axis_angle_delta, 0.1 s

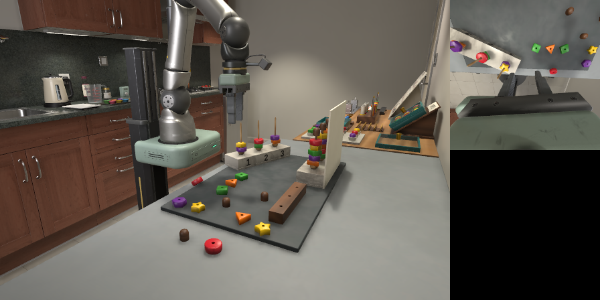R 398 -183 175, 0 0 -100, 9 -100 0, 42. Base. Camera 761 -892 314, -47 84 -28, 87 49 -2

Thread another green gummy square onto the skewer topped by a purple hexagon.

position: 0.7 -3.3 -1.8; rotation: 0.00 0.00 1.00 9.0
